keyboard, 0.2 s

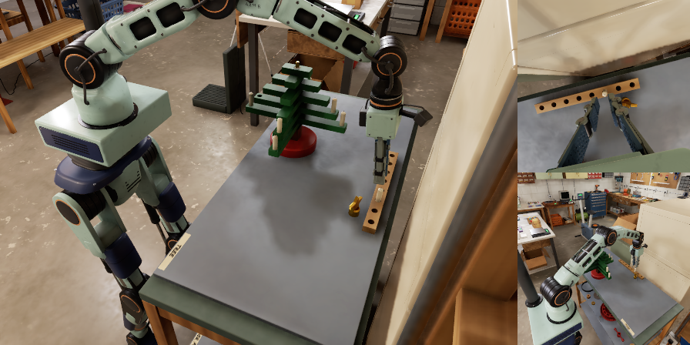R 283 592 705, 12 99 -5, -41 0 -91, 23. Base. Camera 707, -1 64 77, 100 1 0

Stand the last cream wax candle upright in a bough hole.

> d3 f10 s5
